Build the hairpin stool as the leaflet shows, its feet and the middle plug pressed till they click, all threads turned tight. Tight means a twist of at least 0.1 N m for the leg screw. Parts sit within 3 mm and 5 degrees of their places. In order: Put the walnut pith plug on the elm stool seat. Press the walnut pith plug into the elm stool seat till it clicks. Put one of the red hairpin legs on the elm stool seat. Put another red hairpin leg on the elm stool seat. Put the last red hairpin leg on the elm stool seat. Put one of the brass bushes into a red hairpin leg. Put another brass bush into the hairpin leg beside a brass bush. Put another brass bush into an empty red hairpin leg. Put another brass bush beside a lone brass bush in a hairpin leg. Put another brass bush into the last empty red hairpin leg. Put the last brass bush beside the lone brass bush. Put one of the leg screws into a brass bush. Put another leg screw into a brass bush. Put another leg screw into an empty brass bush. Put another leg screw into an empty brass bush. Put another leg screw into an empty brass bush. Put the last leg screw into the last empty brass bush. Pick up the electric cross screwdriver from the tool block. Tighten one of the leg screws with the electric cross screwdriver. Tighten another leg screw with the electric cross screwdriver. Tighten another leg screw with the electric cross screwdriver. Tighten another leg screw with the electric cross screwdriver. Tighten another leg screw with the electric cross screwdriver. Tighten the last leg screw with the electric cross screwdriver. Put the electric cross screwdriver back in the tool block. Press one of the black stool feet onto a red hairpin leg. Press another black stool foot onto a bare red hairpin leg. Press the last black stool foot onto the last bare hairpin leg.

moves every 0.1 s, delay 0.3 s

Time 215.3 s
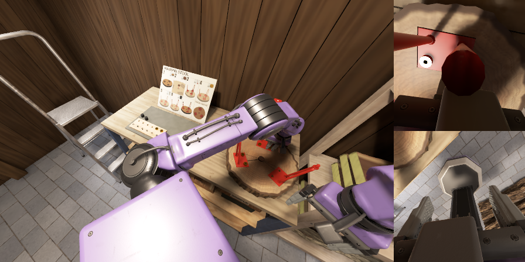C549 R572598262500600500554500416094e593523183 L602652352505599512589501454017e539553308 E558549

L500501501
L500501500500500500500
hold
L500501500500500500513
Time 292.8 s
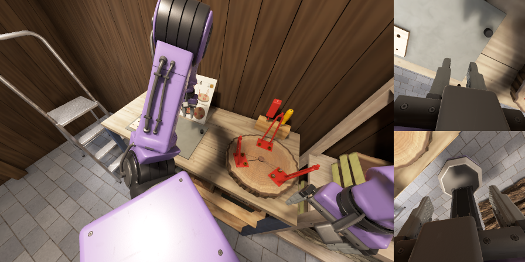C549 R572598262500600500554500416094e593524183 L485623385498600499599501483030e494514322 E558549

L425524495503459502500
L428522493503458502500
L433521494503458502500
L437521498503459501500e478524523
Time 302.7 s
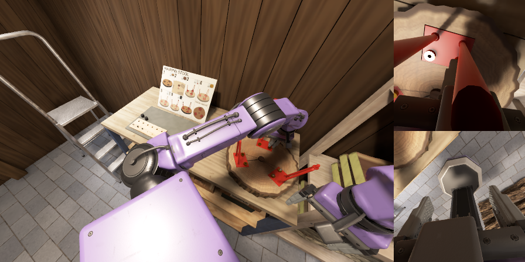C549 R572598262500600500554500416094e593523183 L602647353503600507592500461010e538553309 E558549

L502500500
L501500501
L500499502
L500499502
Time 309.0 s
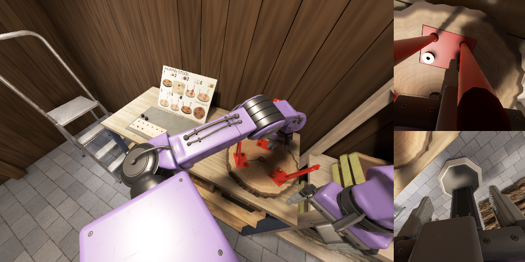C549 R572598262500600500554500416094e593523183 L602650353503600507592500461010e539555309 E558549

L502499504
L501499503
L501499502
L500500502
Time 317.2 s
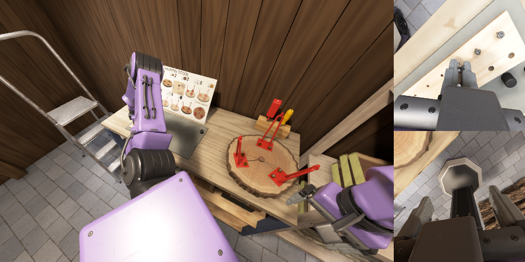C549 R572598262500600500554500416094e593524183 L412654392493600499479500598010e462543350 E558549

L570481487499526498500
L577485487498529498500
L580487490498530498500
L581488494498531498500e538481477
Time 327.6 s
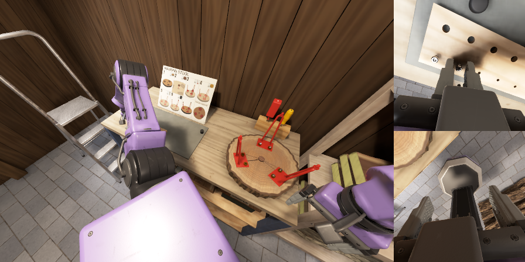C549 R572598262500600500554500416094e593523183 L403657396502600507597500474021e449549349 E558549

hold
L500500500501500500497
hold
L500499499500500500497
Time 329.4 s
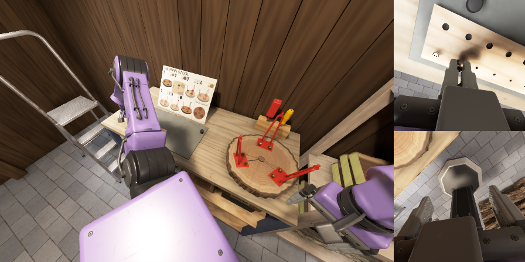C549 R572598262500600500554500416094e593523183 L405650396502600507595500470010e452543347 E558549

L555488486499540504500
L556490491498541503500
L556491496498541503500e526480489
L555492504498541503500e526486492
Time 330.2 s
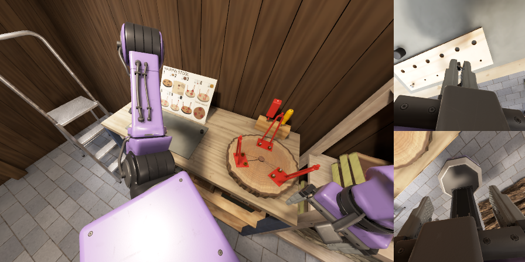C549 R572598262500600500554500416094e593523183 L438641391499600505541505409010e468526340 E558549

L565490521498541502500
L569489520498541502500e524502499
L572488518498540502500e526503499
L575488513498540501500e525503498
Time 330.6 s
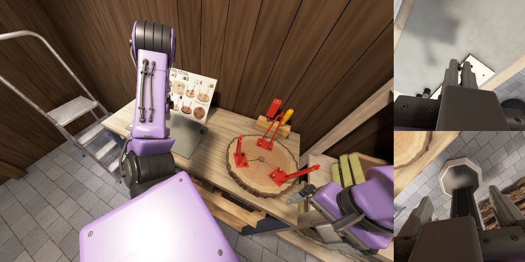C549 R572598262500600500554500416094e593523183 L461638399497600503485502401010e477524339 E558549

L577488508498540501500
L577488502498540501500
L577488496497540501500
L577487488497540501500
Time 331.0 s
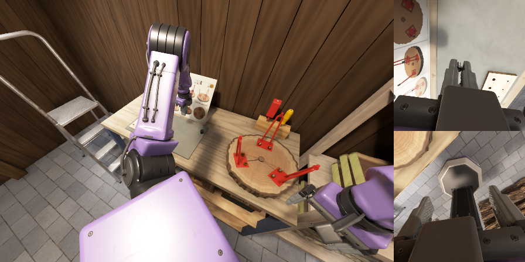C549 R572598262500600500554500416094e593523183 L484634404496600502444499417010e484525338 E558549

L576488481497540501500
L573488473497540501500e524498487
L569488466497540501500
L564488458496540501500
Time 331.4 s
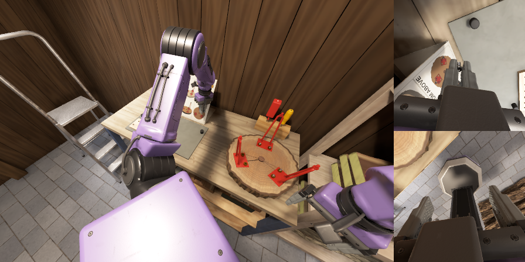C549 R572598262500600500554500416094e593523183 L512630402494600501411495454010e493526337 E558549

L559488452496540501500
L552488445495541501500
L546488439495541501500
L538488433495541501500e504484477
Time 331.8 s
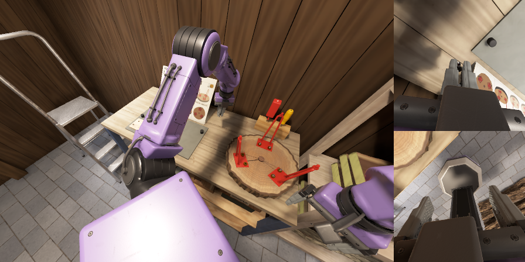C549 R572598262500600500554500416094e592523183 L538625388492600500401492508010e502525331 E558549

L532489429495540500500e502483475
L525492426495540500500
L519499424495539500500
L514515427495537500500
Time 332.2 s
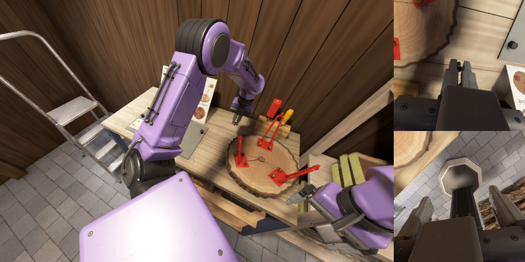C549 R572598262500600500554500416094e593523183 L552622369491600499414493551010e504521325 E558549

L510531433495533501500e508505501
L509544446495528501500e516516510
L509548459496521500500e518523517
L506544475497513499500e518524516
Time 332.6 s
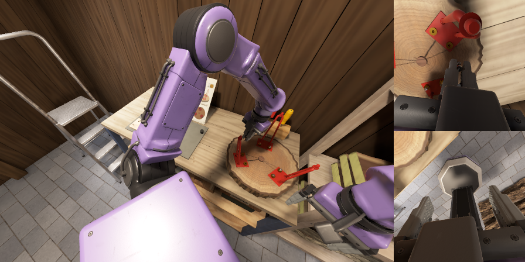C549 R572598262500600500554500416094e593524183 L559623343490599499447496585010e504516318 E558549

L503535487498507499500
L501521495
hold
hold
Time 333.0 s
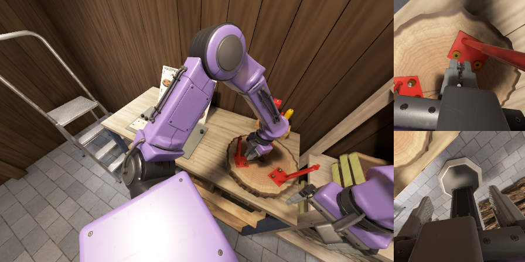C549 R572598262500600500554500416094e592523183 L562639329489599497469499595010e510523322 E558549

hold
hold
L500506501
L500512501
L500513501
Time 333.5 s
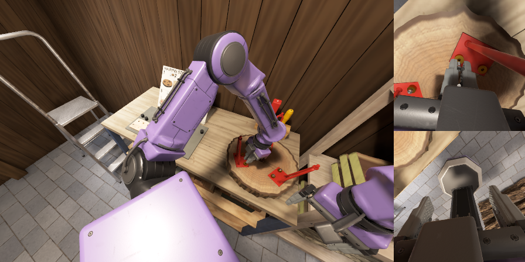C549 R572598262500600500554500416094e593524183 L563643328489599497471500596010e513526323 E558549

L500510500
L500506500
L500504500
L500503500
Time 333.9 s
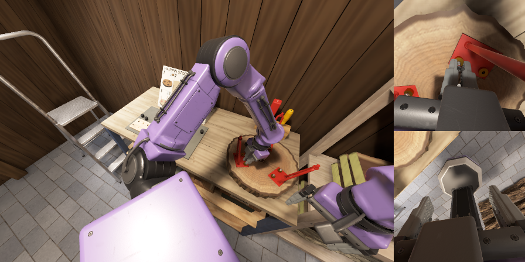C549 R572598262500600500554500416094e593524183 L563646328489599496471500596010e514528324 E558549

hold
hold
hold
L499502500
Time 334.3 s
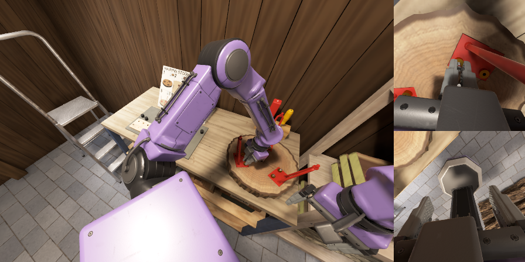C549 R572598262500600500554500416094e593524183 L563648328489599497471500596010e515529324 E558549

L499504499
L499505499
L500504500
L500503500
L500503500
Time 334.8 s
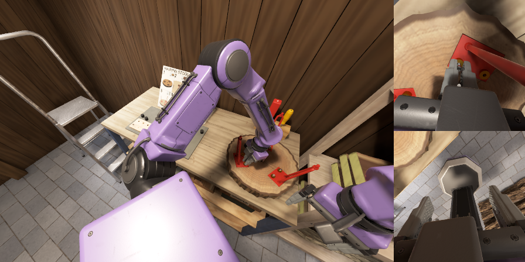C549 R572598262500600500554500416094e593524183 L562648328489599496471500596010e515529324 E558549

L500504500
L500504500
hold
hold
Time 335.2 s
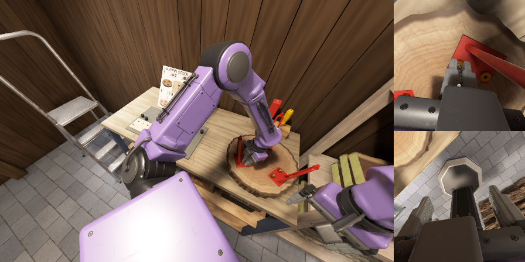C549 R572598262500600500554500416094e593524183 L562650328489599496471500596010e516530324 E558549

hold
L499502500500500500515
hold
hold
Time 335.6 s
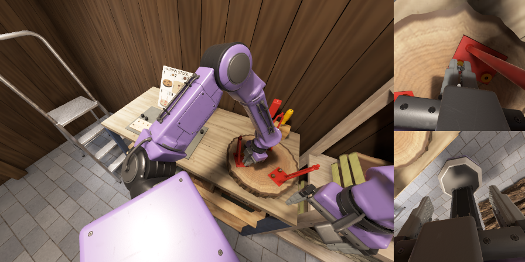C549 R572598262500600500554500416094e593524183 L563650328489599496471500596010e516530325 E558549

L500500500
L500497501
L501486503
L502474509501499500500
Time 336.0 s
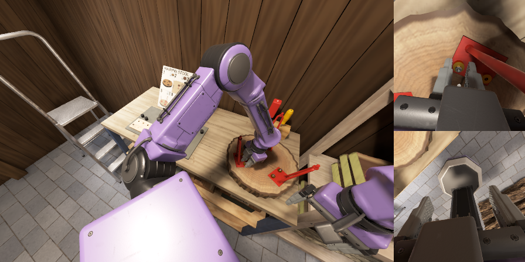C549 R572598262500600500554500416094e593524183 L562651328489599496471500596025e516530324 E558549

L501470525501495500500
L499474544501489500500
L494481562502483500500
L490487573502478499500
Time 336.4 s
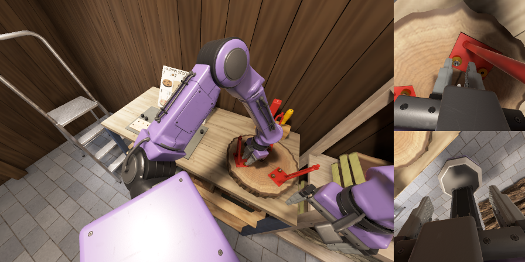C549 R572598262500600500554500416094e593524183 L563645330489599497470500595025e514528324 E558549

L483491576503474499500e485507518
L477493575503472499500
L468493571504472500500
L461494568503471499505
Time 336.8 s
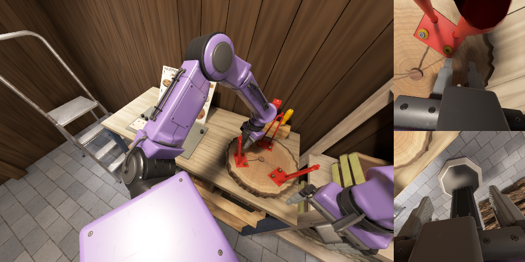C549 R572598262500600500554500416094e593524183 L560639352491600497450498587025e508528330 E558549

L453496563503471499500
L448497558503471499500
L442497552503472499500
L437497546503473499500
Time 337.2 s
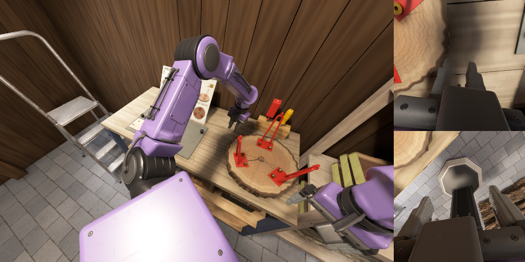C549 R572598262500600500554500416094e592523183 L547636380493600497420497561030e498531338 E558549

L432498539502473499500e470498508
L429498533502473500500e470496505
L427499526502473500500e468495502
L425500519502474500500e465494501
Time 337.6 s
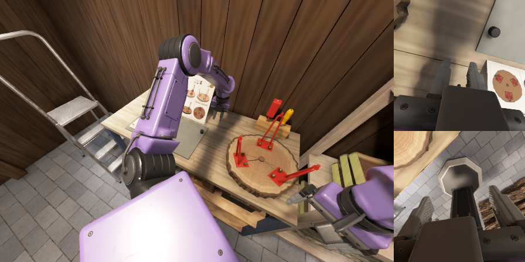C549 R572598262500600500554500416094e593523183 L528635395496600498406497534030e490531342 E558549

L423501512501473499500e465493498
L422500506501473499500
L422501499501472499500
L422502494501471499500
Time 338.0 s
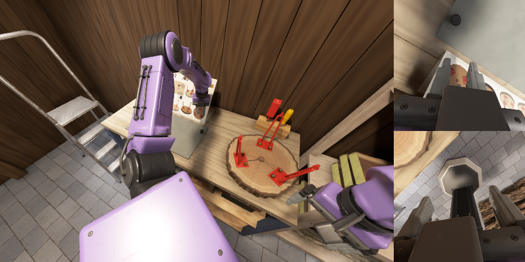C549 R572598262500600500554500416094e593524183 L498635404497600498400497497030e475529343 E558549

L423503488500470499500e484490490
L423503484500468499500e495491491
L424502483500467499500e501493494
L424503483500465499500e496499498
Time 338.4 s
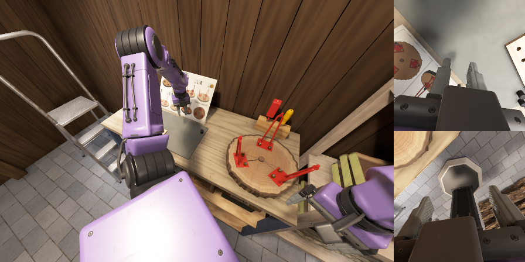C549 R572598262500600500554500416094e593524183 L471636403500600499407500462030e464527340 E558549

L423504488500465499500e493507505
L422506494500464499500e491515511
L422506502499464499500e489525517
L422507506499465499500e484533520
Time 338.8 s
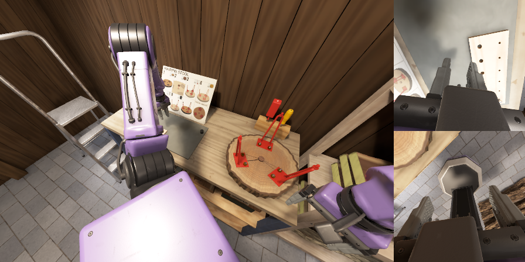C549 R572598262500600500554500416094e592524183 L443637397503600499431501428030e462525339 E558549

L424509510499466499500e476541520
L426511511499468499500e468545516
L434514510499471499500e468548514
L445516508499476499500e470546509
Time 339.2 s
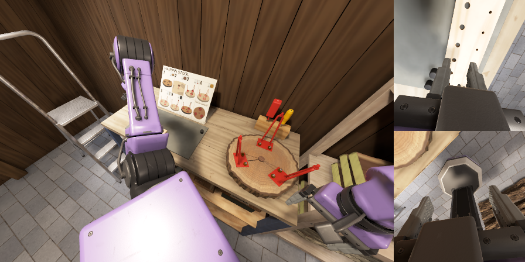C549 R572598262500600500554500416094e593524183 L419639397505600500463501407030e459532343 E558549

L464520506500484499500e477538505
L481522504500491500500
L494517502
hold
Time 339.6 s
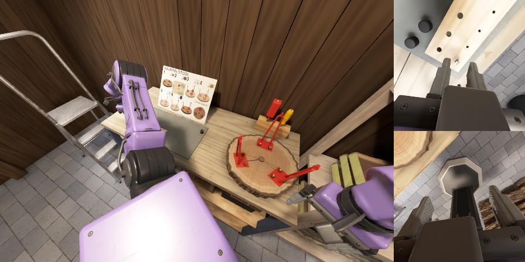C549 R572598262500600500554500416094e593524183 L395645401507600500499500400030e446552349 E558549

hold
hold
L501510499500501500497
L501520498500501500497
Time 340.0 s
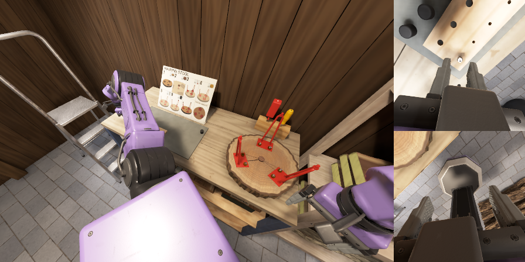C549 R572598262500600500554500416094e593524183 L393650401507600500502500400030e443556349 E558549

L501524498500500500497
L500519499
L500510500501500500497
hold
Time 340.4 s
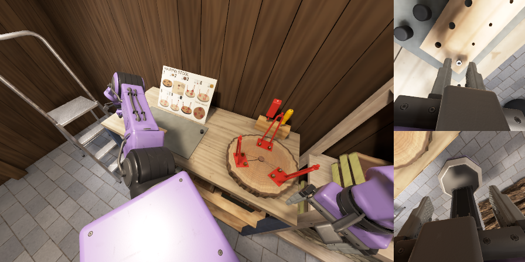C549 R572598262500600500554500416094e593524183 L394654401507600500501500400024e443558349 E558549

L501500500500500500497
L501500500500500500500
L500500500
L500500500500500500497
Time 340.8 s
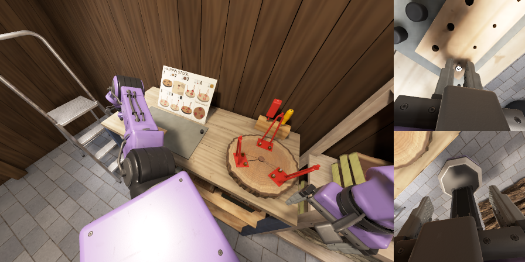C549 R572598262500600500554500416094e593524183 L394657401507600501501500400018e442561349 E558549

L500500500500500500497
L500499500500500500497
hold
L500500500500500500497
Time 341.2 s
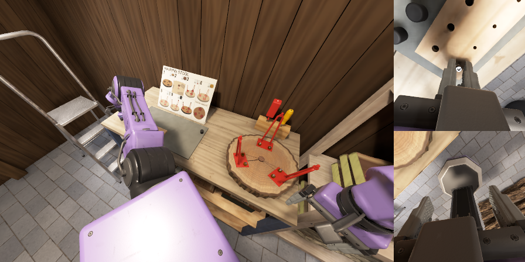C549 R572598262500600500554500416094e593524183 L394658401507600500501500400015e442561349 E558549

L500500500
hold
hold
L500498500500500500495
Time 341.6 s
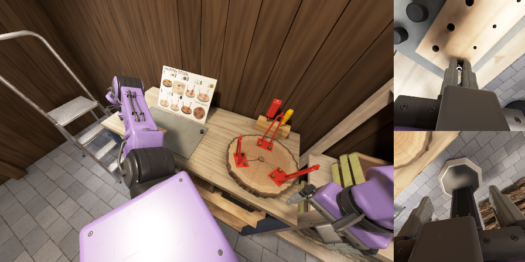C549 R572598262500600500554500416094e593524183 L394657401507600500501500400010e442561349 E558549

L500496500500500500495
L500492500500500500495
L501487499
L507478497500503500500
L515472494500507500500
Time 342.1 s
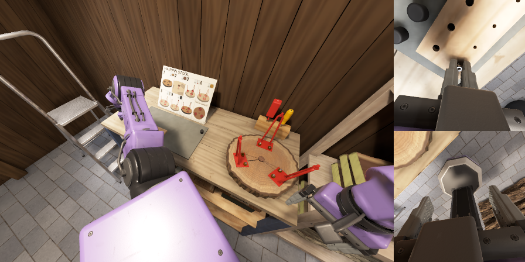C549 R572598262500600500554500416094e593524183 L394657401507600500501500400010e442560349 E558549

L532470488501514500500
L546473482501520501500
L558477478501524501500
L564479476500527501500
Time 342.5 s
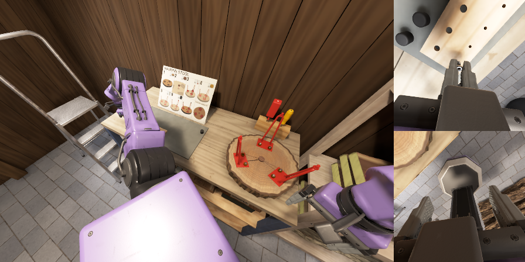C549 R572598262500600500554500416094e593523183 L399648399507600501494501400010e448550349 E558549

L568480476500529501500
L569481476500530501500e544460477
L570481478500531501500e544464475
L572481481500532501500
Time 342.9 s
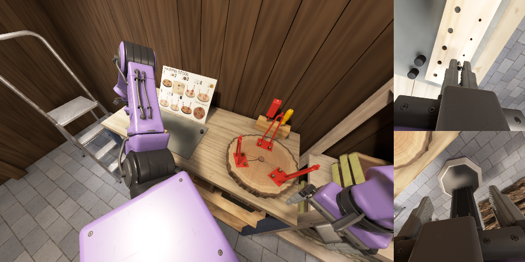C549 R572598262500600500554500416094e593523183 L420640392505600500463502407010e462532344 E558549

L573480487500532501500
L574480492500532501500
L574480496499531501500e534483473
L574481497499531500500e533487474
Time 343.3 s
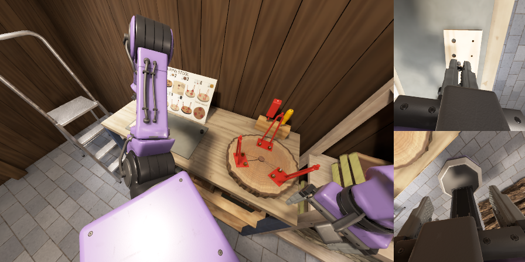C549 R572598262500600500554500416094e593523183 L442634386503600500435502424010e474523337 E558549

L574481496499530500500e531490474
L574481495499528500500e528491474
L574480491499527500500e526491473
L573480487499526500500
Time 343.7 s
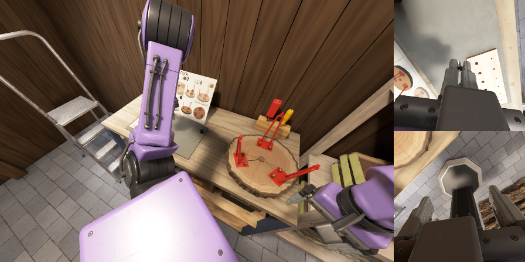C549 R572598262500600500554500416094e593523183 L467627384501600499411500454010e487516328 E558549

L573480483500526500500
L572480479499526500500
L570480474499525500500e517495469
L568480470499525500500e515496469
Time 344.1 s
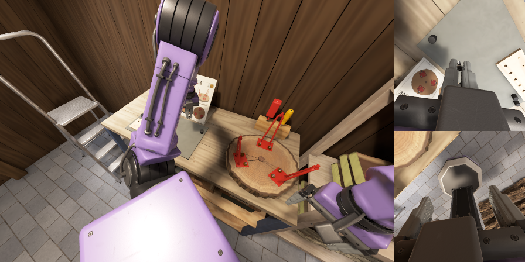C549 R572598262500600500554500416094e593523183 L493620381499600498401499485010e497513318 E558549

L566480466499526500500e513496469
L564480462498527500500e509495471
L561481458498527500500e500493477
L559483455498528500500e495493483
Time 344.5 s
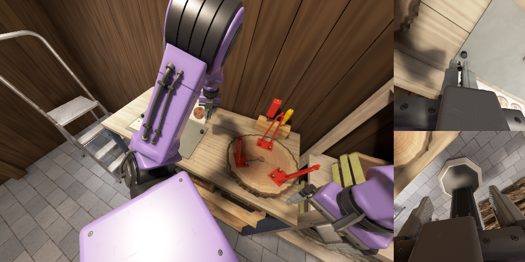C549 R572598262500600500554500416094e593523183 L517613372498600498401498516010e503510307 E558549

L556490454498528500500e491494492
L552499455498528500500e493498501
L546516460498525500500e497503517
L540534468498522499500e503509530
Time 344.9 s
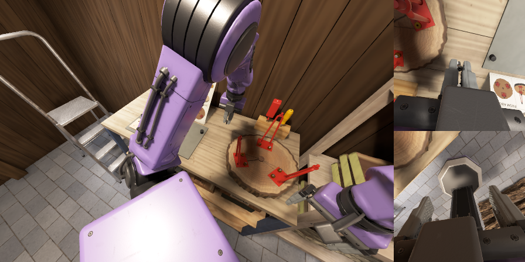C549 R572598262500600500554500416094e593524183 L538607358496600497412497548010e505509298 E558549

L532551478498517499500e510518544
L526562485498513499500e515526548
L521564491499510499500e518532546
L517559494500507499500e520533536
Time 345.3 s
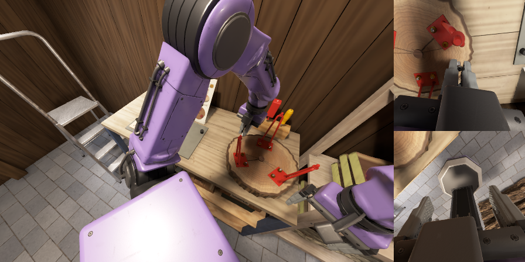C549 R572598262500600500554500416094e593523183 L555616344494600497432498573010e505511305 E558549

L511548496500504499500e519528524
L506536497e516521513
L503522499
L501510500500500499500
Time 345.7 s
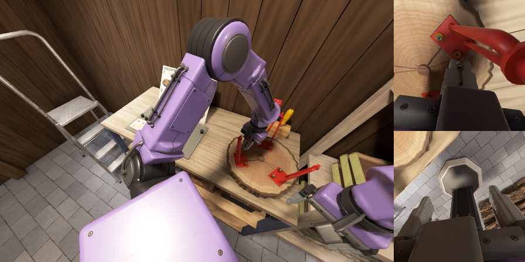C549 R572598262500600500554500416094e593523182 L561635341493600496439499580010e510519316 E558549

hold
hold
hold
L500505502
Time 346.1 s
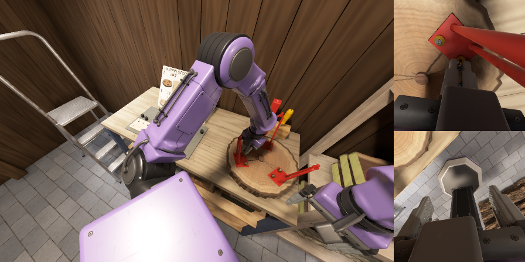C549 R572598262500600500554500416094e593523183 L562643340494600496440500580010e514525320 E558549

L500510504
L500511504
L500508502
L500506500
